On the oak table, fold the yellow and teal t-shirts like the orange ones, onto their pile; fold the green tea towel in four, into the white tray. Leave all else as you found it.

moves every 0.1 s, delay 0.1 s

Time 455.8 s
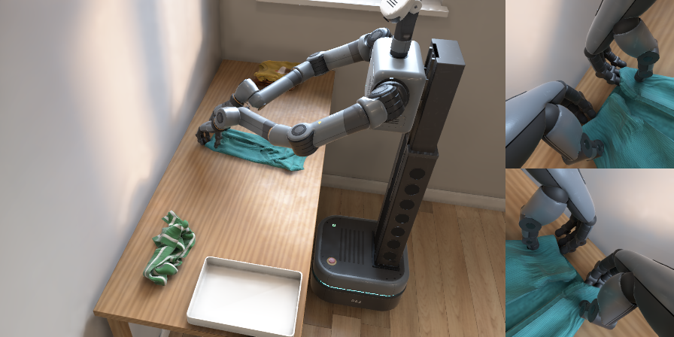C543 R473804649495600502400495499018t518534621i525566623m506571624r485569621e577749695 L464804624495600502575505435034t517478623i526429624m506426625r485429621e549740548

R499502500t500500501i500499501m500497500r500496500 Lt502477493r500504500
Rt500495502i500501501r500496500 Lt501492498i500506499m500505499r500505500
R500502501t500495502m500499501r500496500 L500501500t500503503i500501501m500502501r500505500
Rt499494502 L500502500t499506503i500500501m500500501r500504500
Rt499494502i500501501 L499503500t499507503i500500501m500501501r500504500
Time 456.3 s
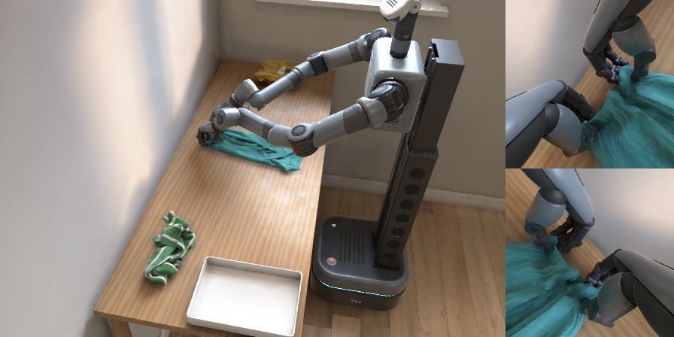C543 R472804649495600502400495499013t518536621i525564624m506568624r486563621e577750695 L464804625495600502575505435005t518459619i525439623m506435623r486436621e549741548

R500503500t499494502r500499500 L499504499t499507503i500500501r500504500
Rt499494502i500501501m500499500r500499500 L500504499t499507503i500499501
R500504500 L500505499t499507503r500502500
Lt499507502i500499500m500500501r500501500
Rt499493502i500502500m500501500r500503500 L500505499t499510502i500497500m500498501r500496500
Rt499491502i500503500m500502500r499506500 Lt499513502i501494500m500496500r499492500
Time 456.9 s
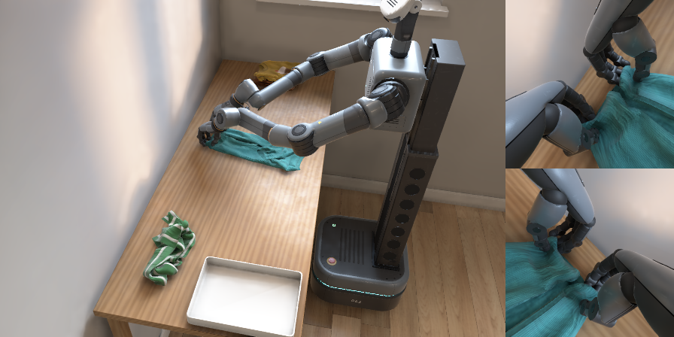C543 R472804649495600502400495499016t517534622i525565625m506567624r486562621e577750694 L463804625495600502575506435009t518462621i525438624m506435624r486441621e549741548

Ri500504500r499507500 Lt499513502m500496500r499491500
R500504501t500490501 L500505498t500513502
Rt500489501 Lt500513502
R500504500t500492502i500498500m500498500r500499500 L500505499t500504501r500504500
Rt500500501m500499500r501494500 Lt500496501i500503500m500502500r500505500
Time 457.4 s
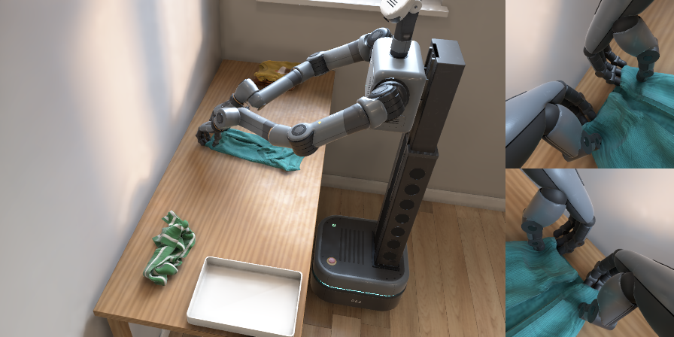C543 R472804649495600502400495499024t517528622i526569625m506569624r485569621e577749694 L463804625495600502575505435023t517471622i525432624m506431624r485431621e549741548

Rt500509499i500494499m500498500 L501505499t501489498i500506499m500504499
R500504500t501515496i499492498m500497499 Lt502483495i499510497m500505498r500502500
Rt502522493i499488496m500494498r500498500 L499504500t502479493i499512497m500507498r500502500
R499503501t502516494m500494498r500498500 L498503500t501487496i499508498m500505499r500502500
Rt501507498i500495499m500496499r500498500 L499502500t501493498i500505499r500502500
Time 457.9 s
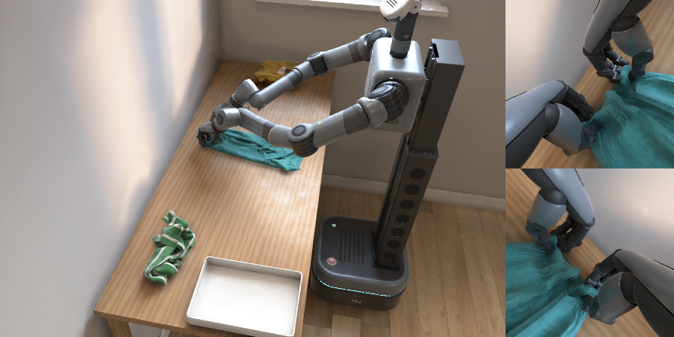C543 R472804649495600502400495499003t518543619i525559622m506564623r486563621e577750694 L464805624495600502576505435002t518457619i525439623m506437623r486437621e550741548

R500501501t501503500i500497500m500498500r500498500 Lt500496499i500504499m500502500r500503500
R499502500t500500501i500499500r500498500 L500503500t500500501i500503499r500503500
R499503500t500498501i500499500r500498500 Lt499503501i500501500m500501500
Rt500496501i500500501m500499500r500498500 L500504499t499504502r500502500
Rt500495502i500501501m500500501r500498500 Lt499506502i500500501m500500501
Rt500497501i500499500m500499500 Lt499503501i500501500m500501500
